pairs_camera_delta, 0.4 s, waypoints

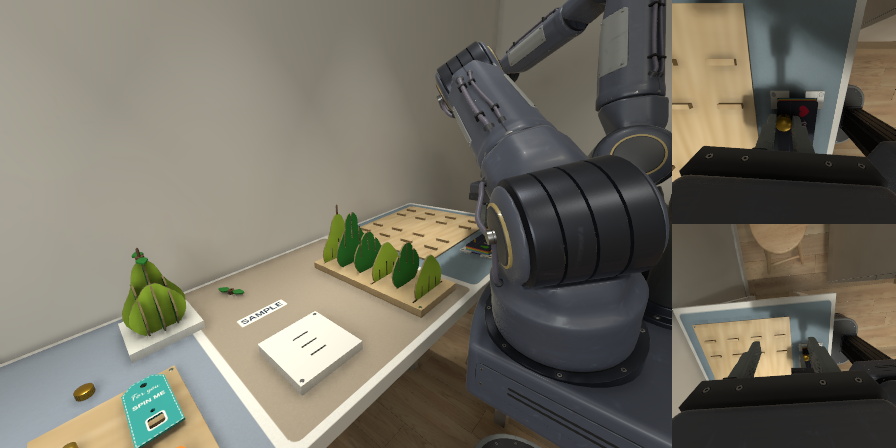R 482 -211 918, 8 94 33, 67 19 -72, 67. L 431 6 843, 8 94 32, 60 21 -77, 22. Base. Camera 343, -8 -94 -32

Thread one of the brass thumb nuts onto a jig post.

R: position x=+0 y=+0 z=+0 rotation rx=-0.3 ry=+0.0 rz=+0.1 | L: position x=+0 y=+2 z=+1 rotation rx=+4.1 ry=+48.4 rz=+16.7 grip=-11 | base forward=+0 left=+0 turn_left=+0.0
